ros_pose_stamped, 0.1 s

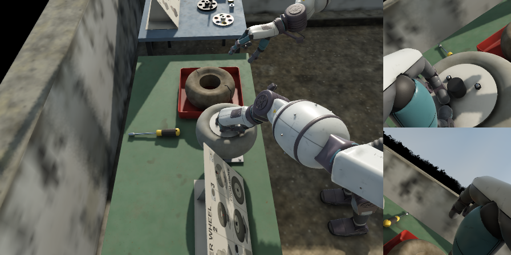R 694 -281 258, 54 15 -83, 80 21 56, 58, tips 21 4 153, 21 111 154, 8 55 93. L 748 46 174, -4 -14 -99, -98 18 1, 0, tips 24 -45 133, 28 -70 135, 8 -56 78. Base. Camera 836 691 1043, 6 -60 -80, -100 -3 -4
right_pose: {position: {x: 0.6937, y: -0.2815, z: 0.2578}, orientation: {x: 0.583, y: 0.757, z: 0.236, w: 0.179}}
right_gripper: {position: 0.0583}
right_thumb: {thumb_x: 0.0215, thumb_y: 0.0043, thumb_z: 0.1532}
right_index: {index_x: 0.0214, index_y: 0.1114, index_z: 0.1544}
right_middle: {middle_x: 0.0080, middle_y: 0.0546, middle_z: 0.0927}
left_pose: {position: {x: 0.7484, y: 0.0463, z: 0.1744}, orientation: {x: 0.638, y: -0.766, z: 0.044, w: 0.060}}
left_gripper: {position: 0.0000}
left_thumb: {thumb_x: 0.0239, thumb_y: -0.0445, thumb_z: 0.1334}
left_index: {index_x: 0.0279, index_y: -0.0696, index_z: 0.1354}
left_middle: {middle_x: 0.0084, middle_y: -0.0562, middle_z: 0.0783}
base: {forward: 0.0000, left: 0.0000, turn_left: 0.000}

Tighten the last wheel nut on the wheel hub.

right_pose: {position: {x: 0.6937, y: -0.2822, z: 0.2580}, orientation: {x: 0.583, y: 0.757, z: 0.236, w: 0.179}}
right_gripper: {position: 0.0587}
right_thumb: {thumb_x: 0.0216, thumb_y: 0.0042, thumb_z: 0.1534}
right_index: {index_x: 0.0215, index_y: 0.1115, index_z: 0.1543}
right_middle: {middle_x: 0.0085, middle_y: 0.0547, middle_z: 0.0922}
left_pose: {position: {x: 0.7476, y: 0.0455, z: 0.1734}, orientation: {x: 0.781, y: -0.620, z: 0.054, w: 0.044}}
left_thumb: {thumb_x: 0.0239, thumb_y: -0.0426, thumb_z: 0.1334}
left_index: {index_x: 0.0273, index_y: -0.0698, index_z: 0.1352}
left_middle: {middle_x: 0.0085, middle_y: -0.0563, middle_z: 0.0782}
base: {forward: 0.0000, left: -0.0001, turn_left: 0.000}
